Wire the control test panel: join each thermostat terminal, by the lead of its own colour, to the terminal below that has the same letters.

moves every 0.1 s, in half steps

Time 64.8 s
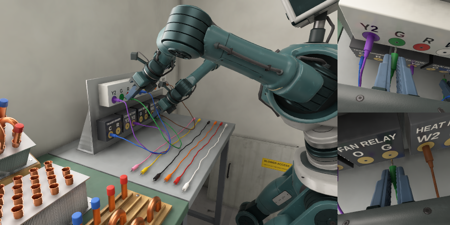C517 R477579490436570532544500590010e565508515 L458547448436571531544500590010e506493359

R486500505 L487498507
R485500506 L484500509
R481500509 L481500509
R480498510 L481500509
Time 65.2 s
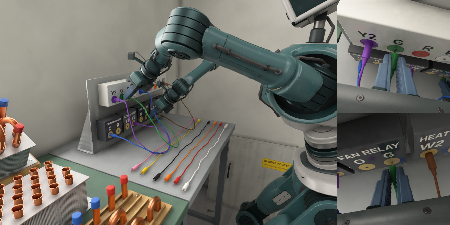C517 R474579491437571531544500590010e564509514 L455547450437571531544500590010e505494361

R478498511 L478498511
R478500511 L477500512
R477500512 L474500512
R477500512 L474500512
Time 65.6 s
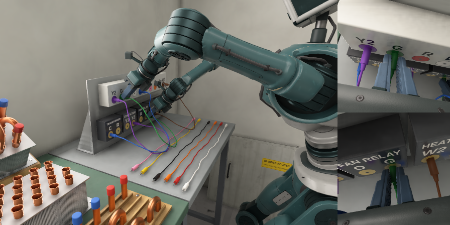C517 R473579492438572531544500590010e563510513 L453547450438572530544500590010e505494363

R478500511 L477500512
hold
hold
R486500508 L485500506
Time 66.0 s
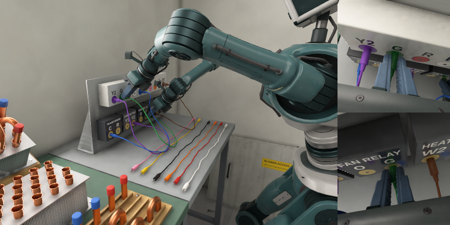C517 R473579492438572531544499590010e563510513 L453547450437572530544501590010e505494364

R491500504 L491500504
R498500501 L498500501
R503500500 L503500498
R504498499
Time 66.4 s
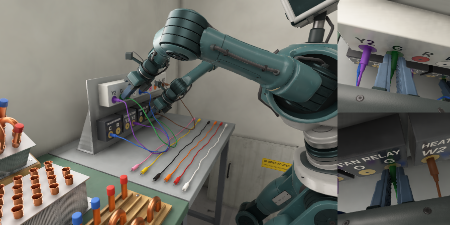C517 R473579492436571531544500590010e563510514 L453547450436571531544500590010e505494362

hold
hold
R502498499500500500512 L502498499500500500512
R500498500
L502498499
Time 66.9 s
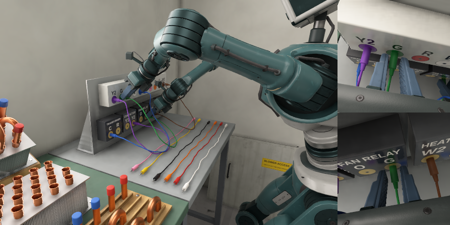C517 R473579492436570531544500590022e563510514 L454547450436571531544500590022e505494362

R500500500
hold
hold
L500500500
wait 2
R508492497500502500500 L503498498
R517480493499504498500 L509494496500496500500
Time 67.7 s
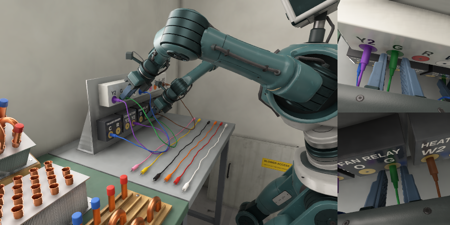C517 R473579492437571532544500590022e564509514 L454547450436571531544500590022e505494362

R532464487499508498500 L516488491499492498500
R548450480502512499500 L523482488499488498500e507478500
R560436474502514499500 L529478486499486498500e509476499
R568426468499516498500 L534476483499484498500e510476497
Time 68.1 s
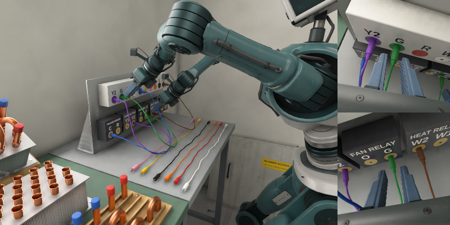C517 R483568488439571536551500586022e566501515 L458543448435571526537500593022e506490362

R570426471499518498500 L535478480499482498500e510478497
R568430478500520497500 L532478479500480500500
R565442495499524496500 L528488474499478498500
R559458514498528497500 L524498468500474497500
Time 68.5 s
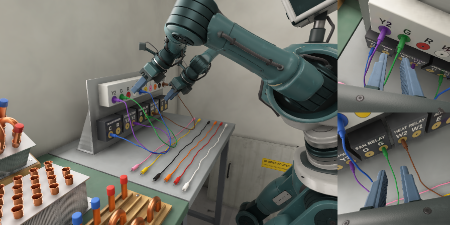C517 R496555483445572543561500579022e570490515 L465539444432572517525500597022e508486361

R553476538498532497500 L518510460500468497500
R548492559498536497500e524484520 L513520453498466497500
R544502572498538497500 L510526449498464497500
R545504576499538498500 L508528447499462496500
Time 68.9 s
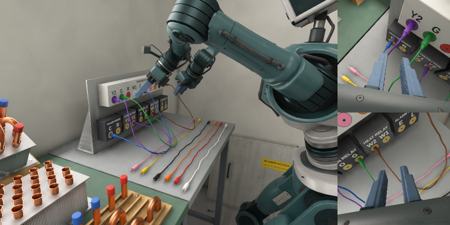C517 R508551494460574554581500559022e575487519 L469542433432573499498500600022e509486361

R545506576499538498500 L508530447500462497500
R544506577498538497500 L508530447500462497500
R542508575498538497500 L510530449500462497500
R543510573497538500500 L509530451500462497500
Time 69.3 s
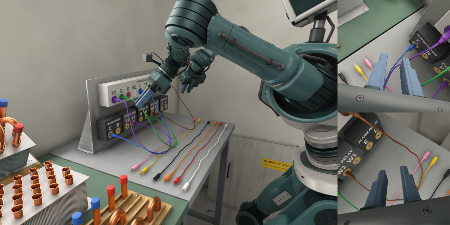C517 R518552510477575562594500535022e581488525 L471549422437575481471500596022e508488361

R540520569497540500500 L506538454500460497500
R533530560497538500500 L503546460502462496500e493516510
R528548549498538497500 L501558467502462496500
R522560541497538500500 L498566474500462497500
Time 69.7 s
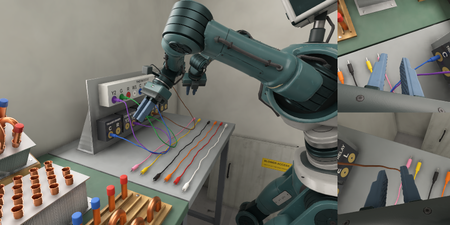C517 R526559523496577564600500507022e584493530 L471559413447577465444500583022e506492363

R519572536497538500500 L498576480500462497500
R516576533497538500500 L495578484503462498500
R517578530497538500500 L495578484503464498500
R516576528498536501500 L495576484503464498500
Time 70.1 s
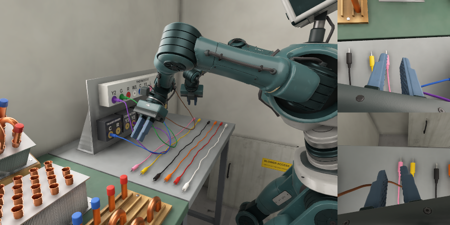C517 R530575531514578560597500478022e581503532 L470575409461579452423500564022e502501368

R514568527497532502500 L497568485502468499500
R512558523497528502500e490534500 L496558488502472499500
R507542517498520501500e493518497 L499542491503480500500
R504526509500512500500e492514496 L499526496503488500500
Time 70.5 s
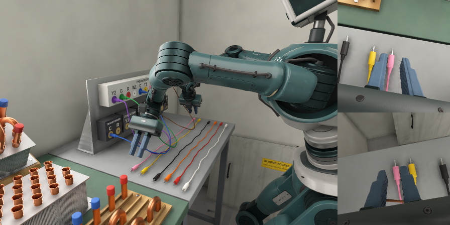C517 R532588536525580555591500458022e579510532 L470588407472580446411500546022e501510372

R502512503 L499512498
hold
L500500500500500500500
hold
hold
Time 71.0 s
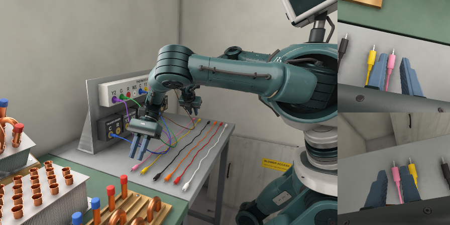C517 R532589536527580554590500456022e579511532 L470589406473580446410500544022e501511372

R500504500503500498500 L500504500496500501500
R501512502509500496500 L500512500491500504500
R502522503514500495500 L499520498486498508500
R504526505515500494500 L498526497484498509500
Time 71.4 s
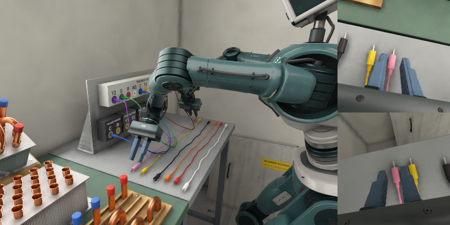C517 R533592536529576559590500456022e576513530 L469592406471576441410500544022e501513376

R502526503513500493500 L499526498487500507500
R501524502508500494500 L500524497492500503500
R501518502 L499516498
R500512500 L500510500
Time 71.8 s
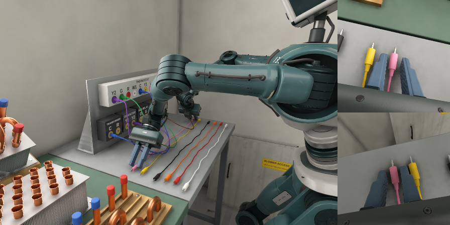C517 R533596537532570564590500456022e573517527 L469597406470571436410500543022e501517380

L500504500
R500502500 L500502500
hold
hold
R500502500498500501478 L500502500500500500478
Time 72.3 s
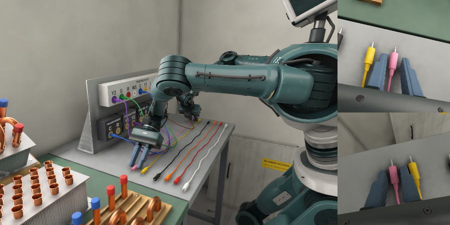C517 R533597537531570564590500456022e573517527 L469597406469571436410500543021e501517380

hold
hold
hold
hold
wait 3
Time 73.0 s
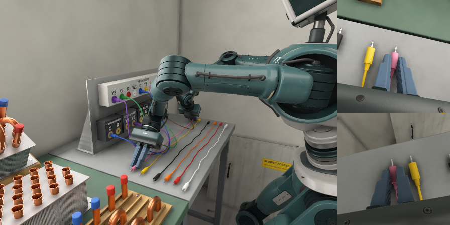C517 R533597537531571564590500456010e573517527 L469597406469571436410500543011e501517380

R505492496500498500500 L505492496500502500500
R508480494500494500500 L509480496500506500500
R515456489500490500500 L516456495500510500500
R521440485500486500500 L525440494499514498500
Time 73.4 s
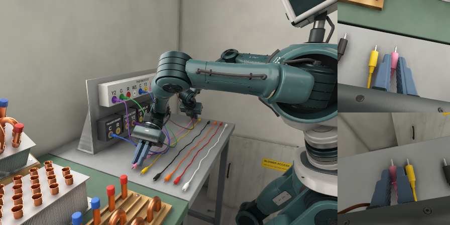C517 R535592536528571565592500460010e575513529 L471593405467571438412500547011e501513378

R526424481500482500500 L531422495500518500500e506438471
R526416478500478497500 L534416500500522500500
R520414480500474497500 L534416513499526498500
R512422486500472500500 L531422529499528498500
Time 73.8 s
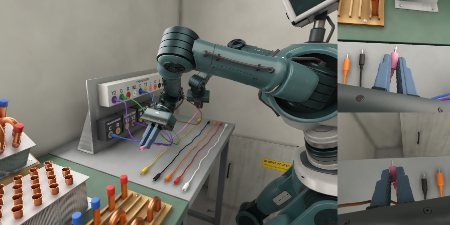C517 R540575531517571569597500476010e583501532 L478575405457571444421500561011e503500371

R503432493500468500500 L526430553500532500500
R495438496500466500500 L523438572500534500500
R489442498500464500500 L519444585500536500500
R487446499500462500500 L518446593500538500500
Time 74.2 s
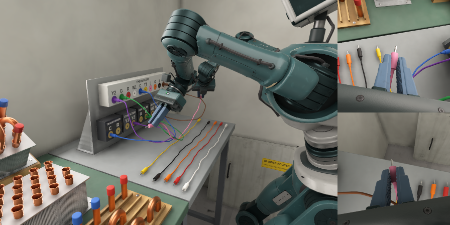C517 R539561530499571571600500501010e592492535 L484561420444571457439500579011e506492376

R487458499500462500500 L518452596500538500500
R487470499500464500500 L514458598500538500500
R486482498500462500500 L512466602500540500500
R488492497500462500500 L512474605500538500500
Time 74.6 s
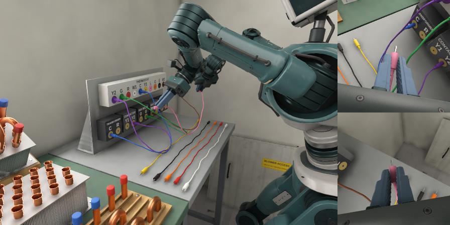C517 R536554529480571568596500529010e600489538 L487552441434571474464501593011e509488386

R490500497500462500500e538500515 L510478606500538500500
R490504497500462500500e541502515 L510480609502540499500
R491504494500462500500e542516521 L511480608503538500500
R489504495498462501500e546534526 L511480608501538502500
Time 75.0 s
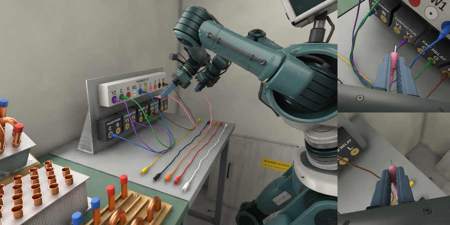C517 R534554529462570560584500554010e609490541 L489547464430571494491500600011e513488397

R488506497498462501500e545534524 L509482605500538500500
R484510499500464500500 L507484599502536499500
R474518502500468500500 L502488585502534499500
R460528507500474500500 L497494567501528502500
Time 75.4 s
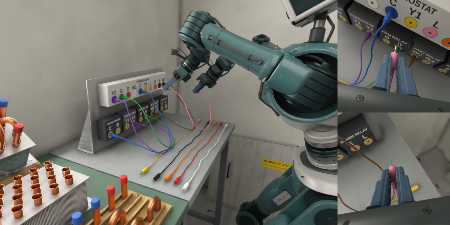C517 R531556528449570549569500573010e616496545 L491544482430571510515500599011e516489406

R447540512498480501500 L487502547501522502500
R436548514498482501500e471536504 L482508533500518500500
R433552517500484500500e461540501 L479510522500516500500
R434552518500486500500 L481508519500514500500
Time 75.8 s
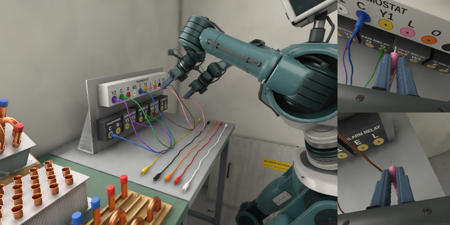C517 R518566532442571540556500583010e611503546 L488545493433571522532500595011e516492408

R436550517498486501500 L482508516500514500500
R439548515498486501500 L482510516502514499500
R448540513501488502500 L485508513502512499500
R458530511501490502500 L488504511500510500500
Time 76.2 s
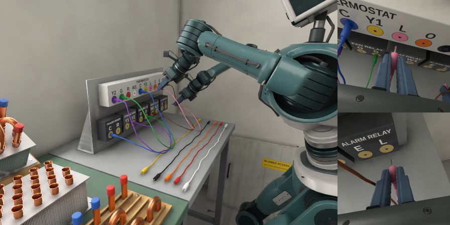C517 R506576535438571534548500588010e602508544 L484546496435571528540500592011e515494407

R473520507500494500500 L493502507500506500500
R485512503500496500500 L495502504500504500500
R493506500 L497502502
hold
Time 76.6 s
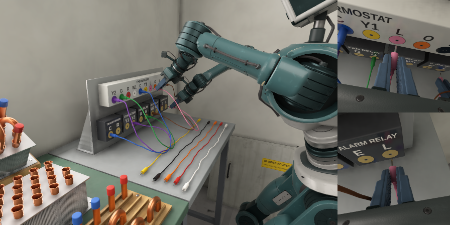C517 R501580536436570532544499590010e599510544 L483547497437571531544500590011e514495407

hold
hold
hold
R497498502 L498500501
R495498504 L496500501
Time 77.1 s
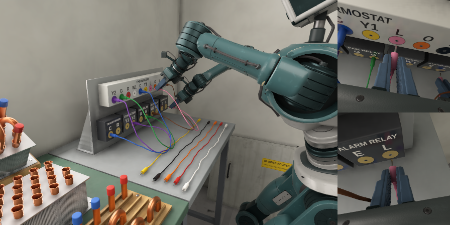C517 R501579537436570532544500590010e599510543 L482547497437571531544500590011e514495407

R491500504 L491498504
R486500505 L485498506
R483500507 L484500509
R481500509 L481500509
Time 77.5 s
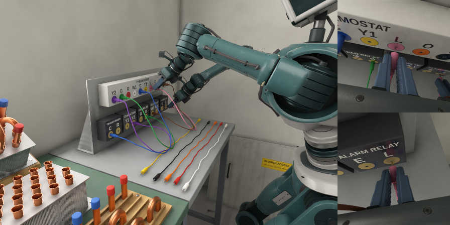C517 R498580538437571531544500590010e597510543 L480547499437571531544500590011e515496408

R481500511 L481498509
R478500511 L478500511
R478500511 L477500512
R477500512 L475500513
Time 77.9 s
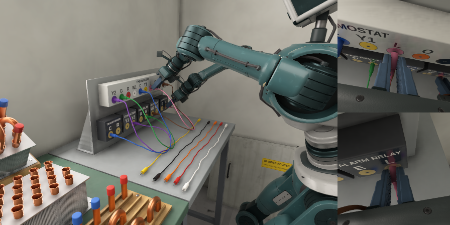C517 R496579539437571531544499590011e595510541 L478547499437572530544500590011e515498410

R478500511 L473500514
R478500514 L477500512
hold
R475500513501500504500
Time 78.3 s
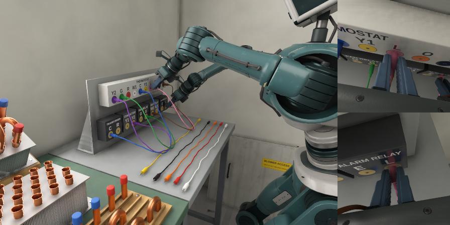C517 R496580539438572531544499590010e594510541 L477547500438572530544501590011e515498410

hold
hold
R483500510 L484500509
R490500507 L491500504
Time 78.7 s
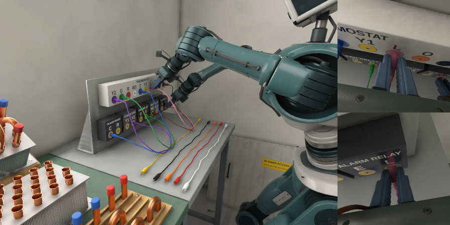C517 R496580539438572531544500590010e594510541 L477547500438572530544501590011e515498410

R497500502e507496503 L498500501
R503498500 L503500498
hold
R503498500
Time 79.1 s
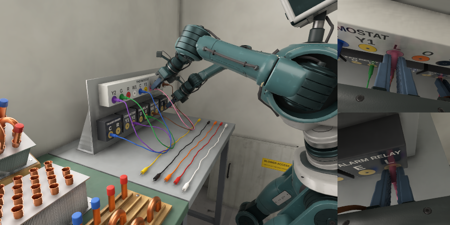C517 R496580539437571531544500590010e595509542 L477547500437571531544500590011e515497409

hold
hold
R500498500500500500511 L502500499500500500512
hold
hold
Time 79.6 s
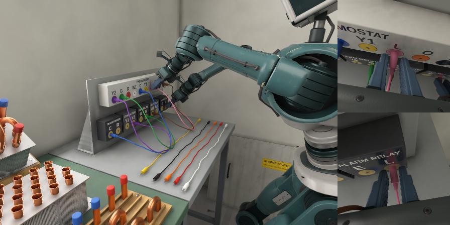C517 R496579539436571531544500590021e595509542 L478547500437571531544500590023e515497409

hold
hold
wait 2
R509490496500502500500 L504496499500498500500
R521478492500504500500 L509492496500496500500
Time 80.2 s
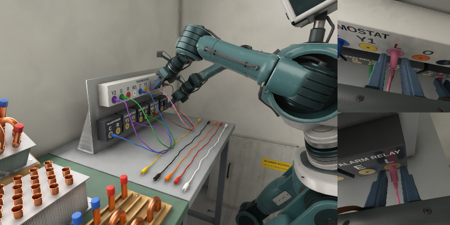C517 R496579539437571531544500590021e596509542 L478547500437571531544500590023e515497409

R538458485502508499500 L520486490500494500500
R554440476500512497500 L527480486500490500500
R564428469499512498500 L531476482499486498500
R569424470499514498500 L535476480499486498500
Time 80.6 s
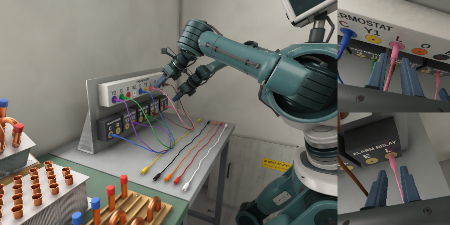C517 R507567533439571536551500586021e604503544 L483543497435571526537500593023e516493409

R569426470499516498500 L535476480499486498500
R566430472499516498500e539460499 L528478474499484498500
R556444479500520497500e521464495 L518488457499478498500
R545464490499526496500 L507500438499474498500
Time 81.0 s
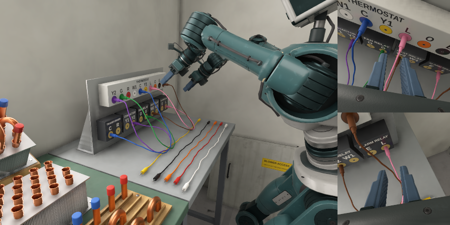C517 R521553528444572542561500579021e612496544 L489538490433572518525500597023e518489408

R530484498498532497500 L493512419500468497500
R521498505498536497500 L484522406499464496500
R516504508498538497500 L479526399499462496500e483492456
R514506509498538497500 L479524396499462496500
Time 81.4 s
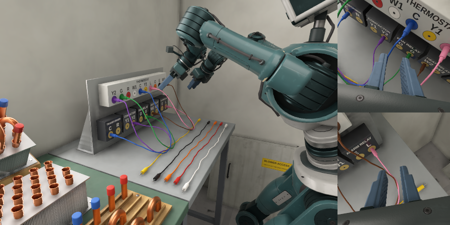C517 R526551528456573552577500564021e607493542 L487542474432573503504500600023e514487399

R516506508498538497500 L479522396499462496500
R516504508499538498500 L480524398498462497500
R516504508499538498500 L480526398499460498500
R516506508497538500500 L480526398500460497500
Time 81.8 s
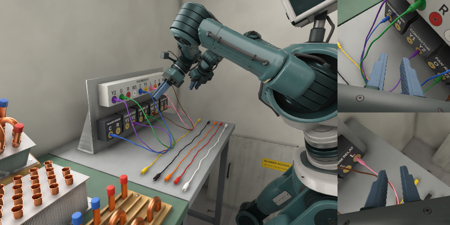C517 R530552530476575562593500537021e601492539 L482548449437575481472500596023e510487388

R516508508496538498500 L480526398502462496500
R516514508496538498500e476498488 L483532401500462497500
R516530505497538500500 L487542411500462497500
R516546505497538500500 L491556420500462497500
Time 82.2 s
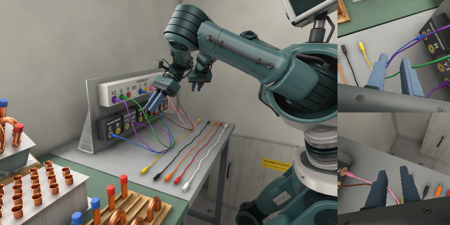C517 R533555531494577564600500509021e595493537 L479555428446577466446500584023e506490376

R517566503497536500500 L496572429500462497500
R516580501497536500500 L499584437502462496500
R516586501497538500500 L501586440503462498500
R516586501497538500500 L502586442502462499500e488542484
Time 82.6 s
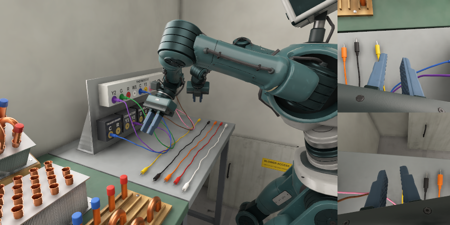C517 R536569532510578562599500485021e588501536 L478569415458578454427500568023e503500371

R516584498497534502500 L502582444502466499500e491540487
R514574499497530502500 L499574451503470498500
R510554500498522501500 L500554463502476499500
R506534498498514501500 L501534477502484499500
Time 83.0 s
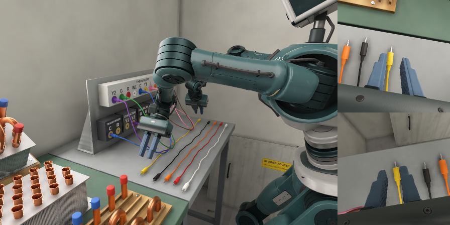C517 R539587532525579556591500460021e584510535 L478587403472580446411500546023e501508368

R504516499498508501500 L503516490
L500504497
R500500500
hold
L500500500498500501500
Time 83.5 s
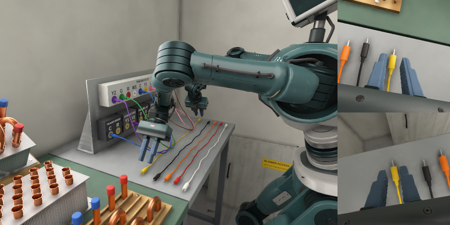C517 R540589532526580554590500456021e583512535 L478589402474580446410500544023e501509367

R500506503505498496500 L500504500495500504500
R500512503509498496500 L499512498491498504500
R501520504514498495500 L496520498487498507500
R502526506517500493500 L496526498486498508500
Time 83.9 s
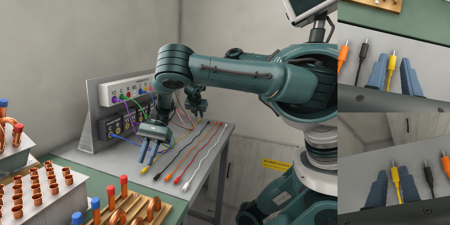C517 R540591532528576559590500457021e580514533 L478592402472576441410500543023e501511371

R501528504513500493500 L498526497487500507500
R501524504508500497500 L499526498492500503500
R501516502 L499518498
R500510500 L500510500
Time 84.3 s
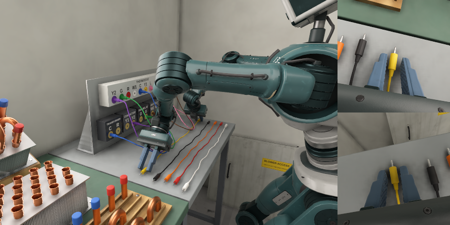C517 R540597533530571564590500457021e577517531 L478597401470571436409500542023e500515376

R500504500 L500504500500500500500
hold
hold
R500502500499500498478 L500504500500500500478
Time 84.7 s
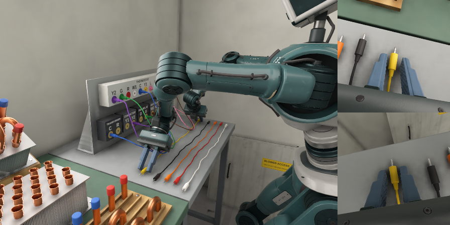C517 R540597533530571564590501457022e577518530 L478597401470571436409500542022e500515376

hold
hold
hold
hold
hold
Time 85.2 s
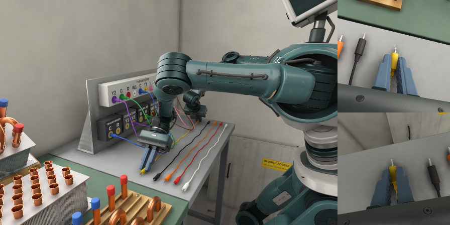C517 R540597533530571564590500457010e577518530 L477597401470570436409499542011e500515376

R503496498500498500500 L502496499500502497500
R506484495500494500500 L505486496500506497500
R510460493500488500500 L509462499500512500500
R515438487500480500500 L516438498500520500500
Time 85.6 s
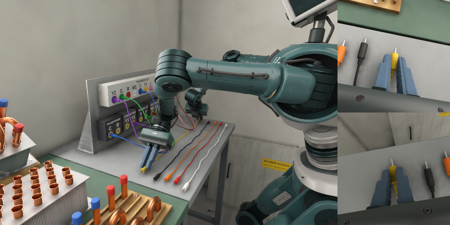C517 R541593532527571565592500462010e579515532 L478593401467571437411500546011e501512374

R519422481500474500500 L520420500500526500500
R519412479500470500500 L522410499500530500500
R508414477500470500500e529438506 L519414506500532500500
R493422473502468499500 L515424514499534498500
